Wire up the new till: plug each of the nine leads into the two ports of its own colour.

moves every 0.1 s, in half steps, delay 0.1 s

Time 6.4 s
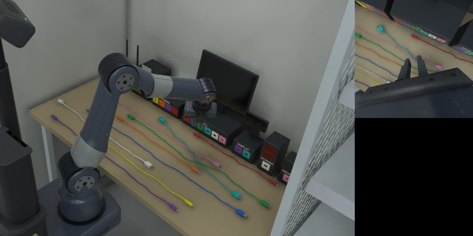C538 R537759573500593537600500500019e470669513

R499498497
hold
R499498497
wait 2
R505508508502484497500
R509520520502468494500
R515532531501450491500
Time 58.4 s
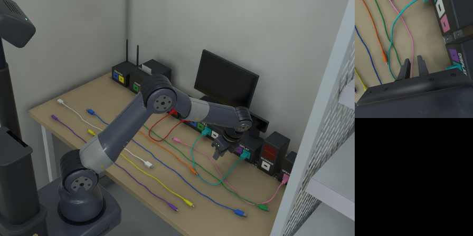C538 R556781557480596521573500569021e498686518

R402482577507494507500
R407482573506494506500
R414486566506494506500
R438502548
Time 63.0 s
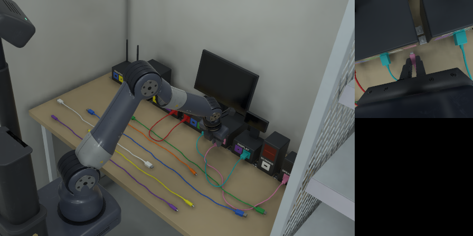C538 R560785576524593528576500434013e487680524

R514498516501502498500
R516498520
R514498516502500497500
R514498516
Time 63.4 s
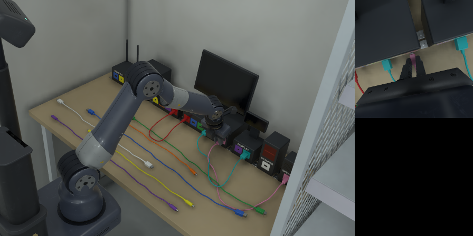C538 R562785579524593527575500434013e488682526

R519498519505500496500
R515498517
R511498512
R504498505502500497500
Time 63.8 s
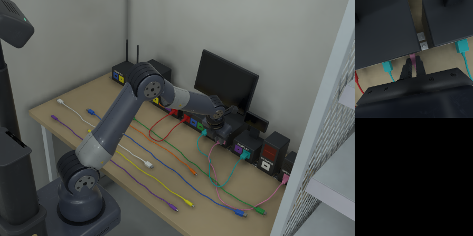C538 R563785579524593528575500434013e489683526

R496498495500500500500
R494498494
hold
hold
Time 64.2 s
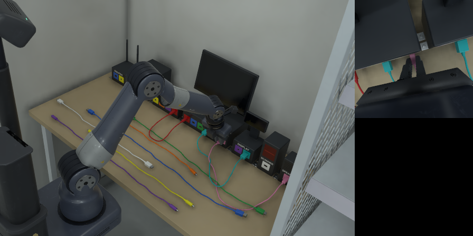C538 R563785579524593528575500434013e489682526

R500496500
R502496504500500500511
R504498505
hold
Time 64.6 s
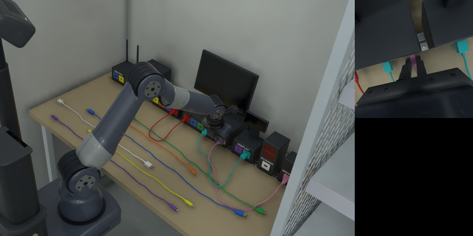C538 R563784580524593528575500434024e489683526

hold
R497496498
R492480490
R484460480
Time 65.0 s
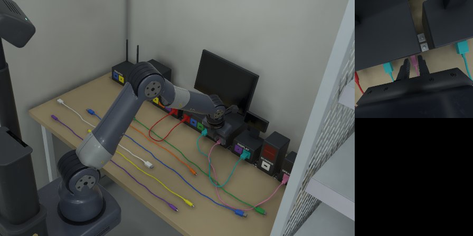C538 R563784580524593528575500434024e489683526

R471442460500502500500
R465438439500506500500
R488454411500524500500
R520478389499544502500
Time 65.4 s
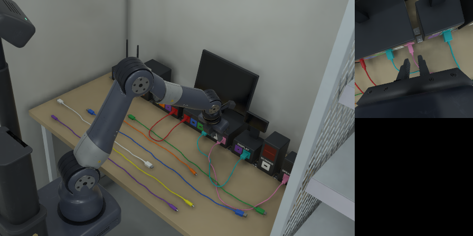C538 R558772570526593527572500431024e480675520

R544498381499556502500
R552504379500560500500
R555506378500562500500
R555506378498562499500
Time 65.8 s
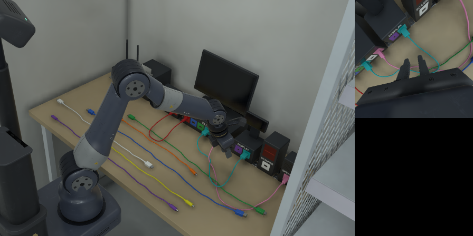C538 R567772544534593515539501408024e479673512

R557506379498560499500
R555506378498560499500
R553506382500560500500
R550508387500558500500
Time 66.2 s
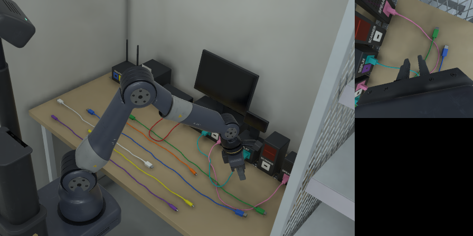C538 R579773519537593498494500400024e485675506

R542518410498544499500
R536528437498530499500
R525532466
R513530487500504500500
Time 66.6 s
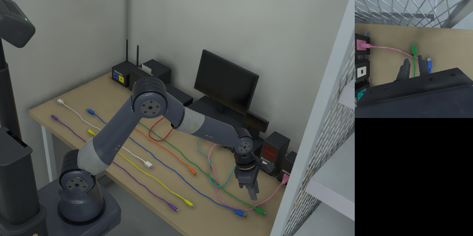C538 R588778501535593488466500406024e493680502

R507518497
hold
R499498502498500499500
R497498501
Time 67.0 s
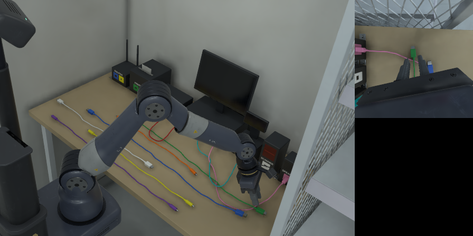C538 R589781501535593487465500406024e497683501

hold
hold
R503510499500510500500
R510522499500522500500
R514534500500528500500
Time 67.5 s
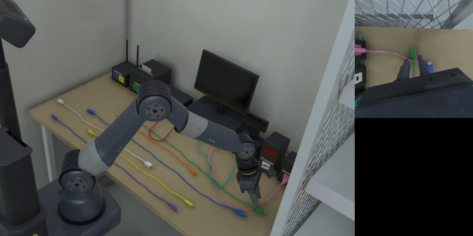C538 R590783501534593485460500408024e499685502

R516538498500528500500
R512538496500518500500
R509530494500506500476
R503514495
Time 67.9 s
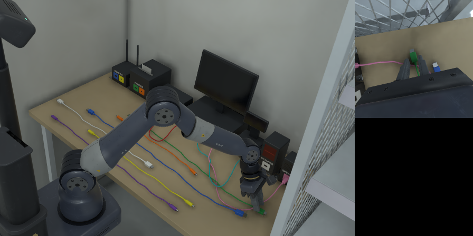C538 R593790500531593480446499416024e504689504

hold
hold
hold
hold
R497474501
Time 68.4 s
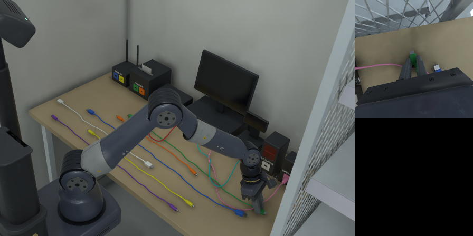C538 R593792500531593480446499416016e505690503

R489448498
R463430476
R432430458500496500500
R411440487500482500500
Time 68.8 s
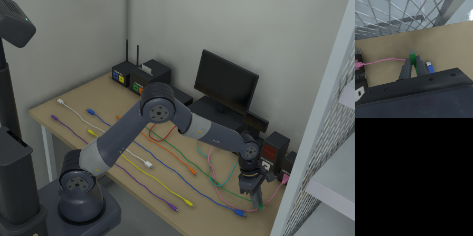C538 R588781496531593480447500415016e499685502

R405458536500466500500
R416482586500454500500
R432498616500450500500
R441506631500448500500
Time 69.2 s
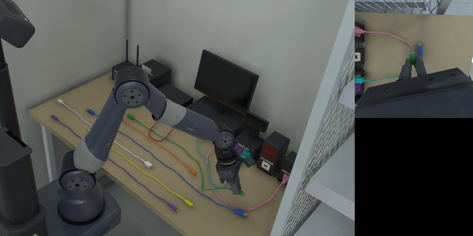C538 R570774507536593489471500404016e481672502

R443506632500448500500
R440506633502446501500
R441504631502446501500
R440504633502444501500
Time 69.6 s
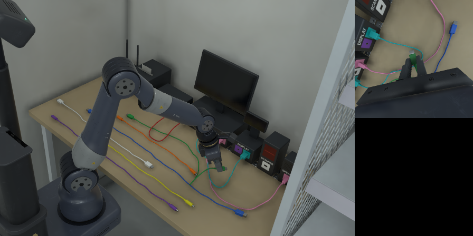C538 R555775538538593505515499401016e471669509

R439504634503446499500
R439506634503446499500
R439506634503446499500
R441506631502446501500
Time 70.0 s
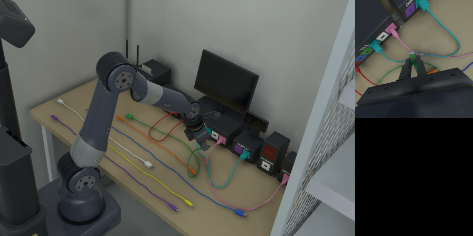C538 R543776563534592518548500412016e469669514

R446508624500450500500
R468518608502462501500
R496528583503476499500
R515532558503488499500
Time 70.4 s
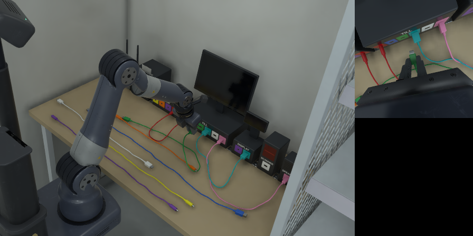C538 R534779587526592528573500432016e470672524

R519528536
R514516516
hold
hold
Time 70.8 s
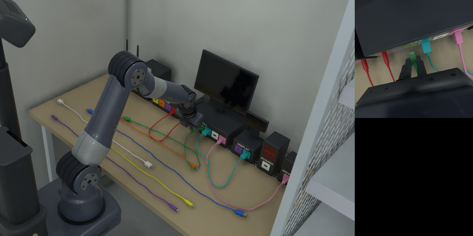C538 R537784594526592529575500434016e475677531

hold
hold
R507498507
R515498517499500502500
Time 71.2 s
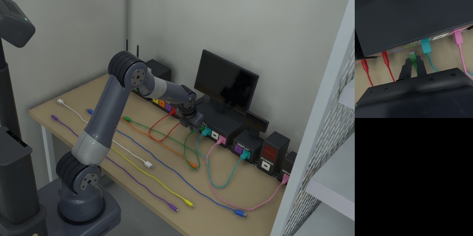C538 R538784594526592530575500434016e475677531

R517498518500500500500
R515498517
R517498518502500497500
R520498520
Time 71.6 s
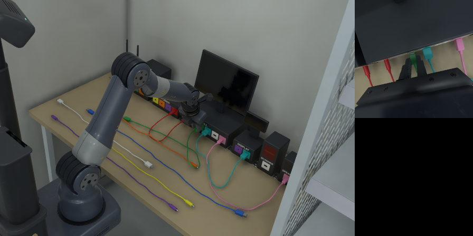C538 R540784597525593529575500434016e477679533

R514498516505500496500
R513498513
R504498505504500498500
R498498496501500498500
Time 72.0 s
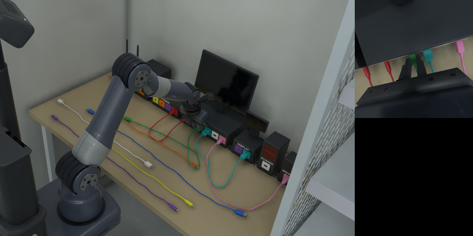C538 R541784598525593528576500434016e478680534

R496498495
R496498495
hold
hold
R500496500
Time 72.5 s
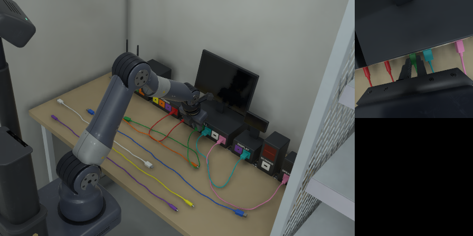C538 R541784598526592529576500434016e478679533

R504496505499500502511
hold
R503498502
R501500498
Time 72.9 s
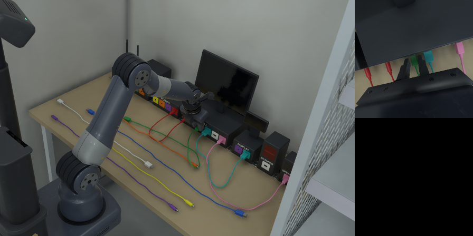C538 R541784599525593528575500434027e478680534

R499496497
R492478490
R480458480
R457440463500494500500
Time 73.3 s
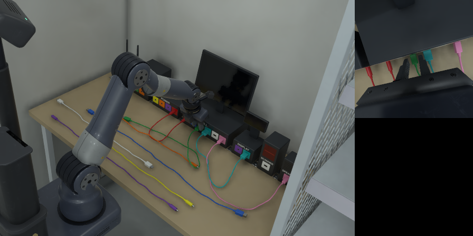C538 R541781597525593528576500434027e477679533

R437436454500486500500
R416454479503462499500
R405484515503436499500
R400502533502424501500
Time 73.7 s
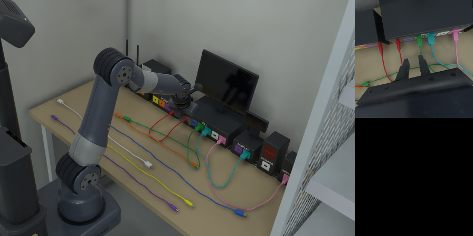C538 R526771592519592534587500451027e466670522

R400506537502422501500
R402506537502422501500
R402508537502422501500
R403508535502422501500
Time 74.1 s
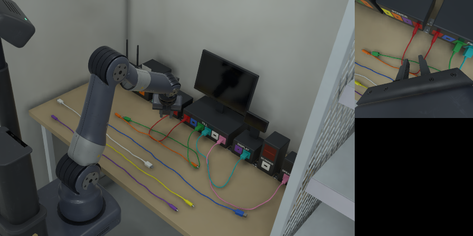C538 R502772601494592539599500514027e462669524

R402506534503424502497
R404506531503424502497
R405506529502426501500
R419516526502438501500
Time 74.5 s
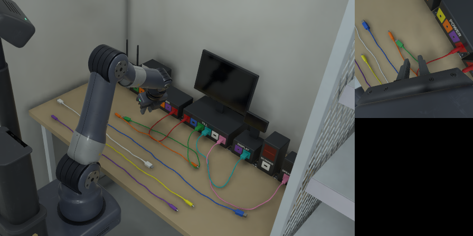C538 R484773607475591533580501559024e461671528

R437526524501456503500
R461532515501476503500
R479530510
R491518503
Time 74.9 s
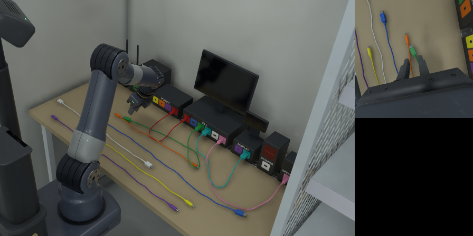C538 R472779611466591525561501580024e461674536

hold
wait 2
R501500498
hold
hold
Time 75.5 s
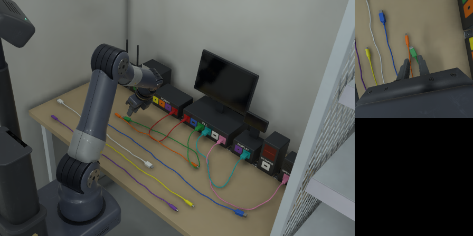C538 R471781612466591525561501579024e461675538

R501498498
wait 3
R501498498
hold
hold
R496512502500490500500
R490526508500482500500
R485538509498480499500
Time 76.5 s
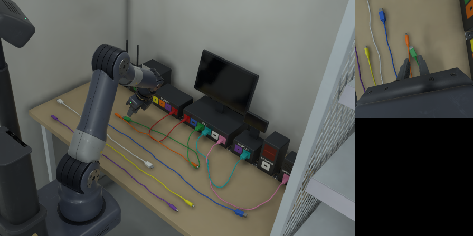C538 R471783612465591523557501582024e462676539

R482540510501482498500
R486534507501488498500
R490524505500496500497
R494512501
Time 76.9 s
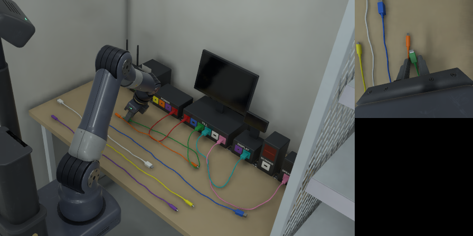C538 R467791614463591519548501588024e463680545

hold
R499500497500500500497
hold
R500500500500500500497
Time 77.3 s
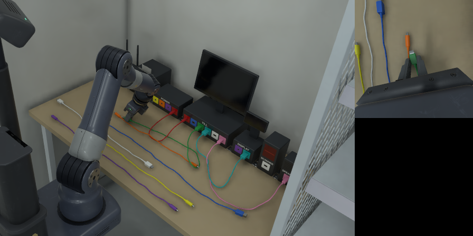C538 R467792614463591519548501588018e463681546

hold
hold
hold
hold
R501476498503500499494
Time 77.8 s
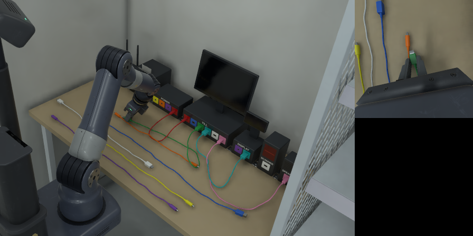C538 R467792615463591519548502588017e463681547

R503452499503504499500
R499438513500522500500
R495440530500544500500
R489456546500562500500
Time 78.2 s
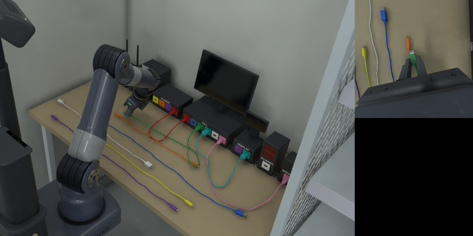C538 R467782617466591523558501582016e459676541

R488474552502574501500
R486484555502578501500
R487486553500578500500
R490490553501576498500
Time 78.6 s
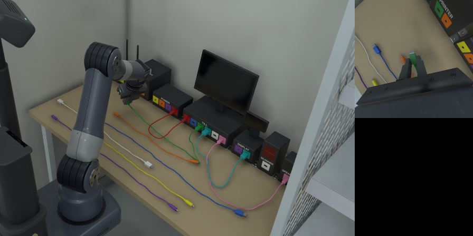C538 R465777627480591536589501546016e454675540

R489494550503576499500
R490498548502576501500
R488502547500576500500
R488504547500576500500
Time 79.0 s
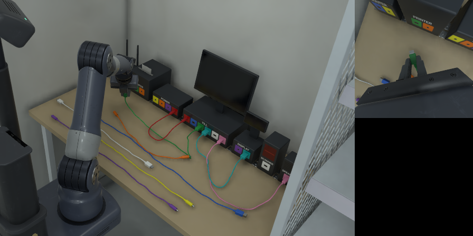C538 R462776640507591541599500485016e447677546

R491506547502576501500
R503516547502564501500
R517528547500544500500
R523532541500524500500
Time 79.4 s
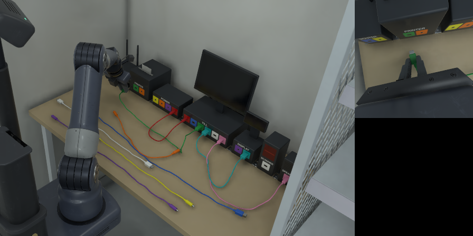C538 R460778649524591534582499443016e443684555

R524528530
R516516515503502499500
R507506504
hold
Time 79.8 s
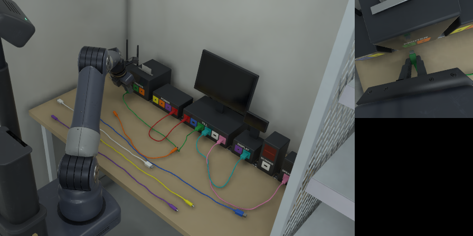C538 R465784656528591531576499434016e444691563

hold
hold
R501496498500500500490
R507496507
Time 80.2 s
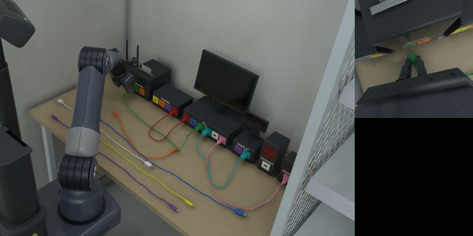C538 R465784656528591531575499434016e444691563

R515496517502500501500
R519498519
R518498516503500499500
R516498515
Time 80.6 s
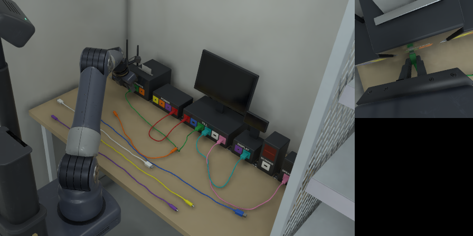C538 R468784660528591532575500434016e446694565

R519498519504500498500
R516498515
R511498512
R505498503504500498500
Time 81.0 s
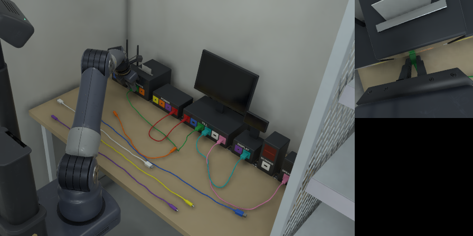C538 R468784661527591531576500434016e446695566

R496498495503500499500
R495498492500500500500
hold
hold
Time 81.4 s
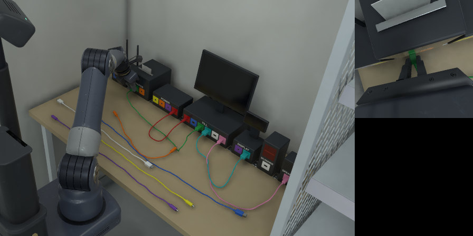C538 R468784661528591532576500435016e446694566

R503498499
R507498504500500500511
R507498504
hold
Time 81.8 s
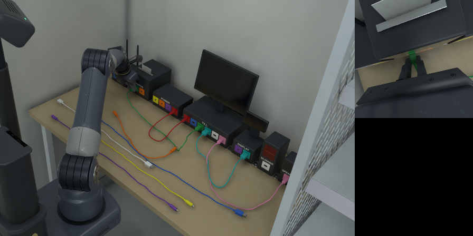C538 R469784661527591531576500435018e446695566

hold
R499494494
R493478488
R484460480
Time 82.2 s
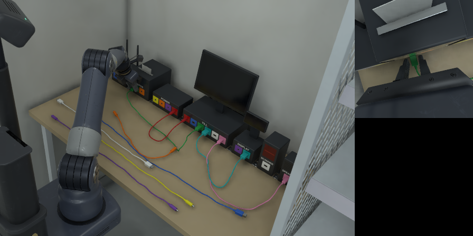C538 R469784661528591531576500435027e446695566

R468442460500498500500
R457436441500492500500
R463452428499468502500
R475482422496444502497
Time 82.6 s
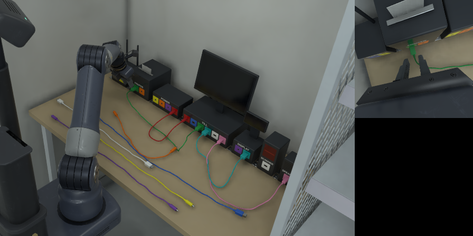C538 R463773654527591532577500437027e443686557

R486500422496432502500
R490504424497428501500
R493506426497428501500
R493506426497426501497
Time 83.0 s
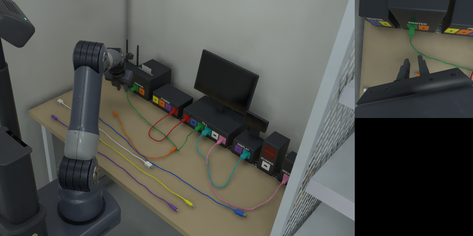C538 R459772637509592539598500478024e445675542

R494506425497426501500
R492508428496430500500
R491518444496444500500
R492530464498458499500
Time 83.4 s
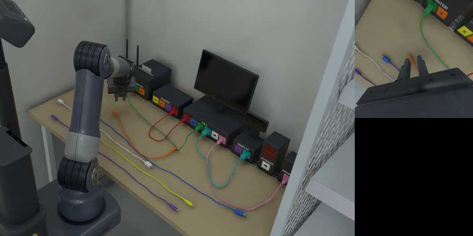C538 R457773622488593536595501530021e449671533

R493534488500476500500
R493530503
R497518505
hold
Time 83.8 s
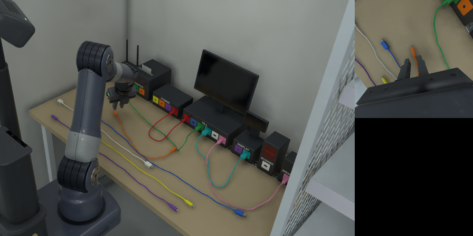C538 R456780618481593532587501549021e450672536

R501500498
hold
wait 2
R496512502
R492528509498498499500
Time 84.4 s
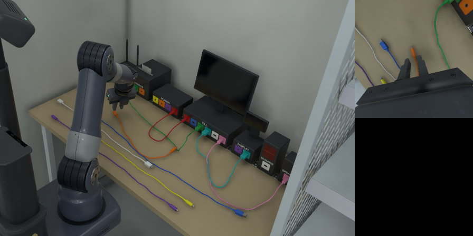C538 R456781618481593532587501549021e450672536

R490540512
R490540512
R492534509
R496526507501500498479
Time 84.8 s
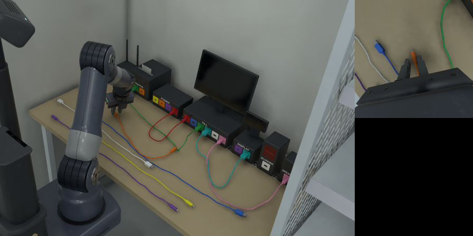C538 R453790621481593531587501550021e451676542

R498514503
R500504500
hold
hold
hold
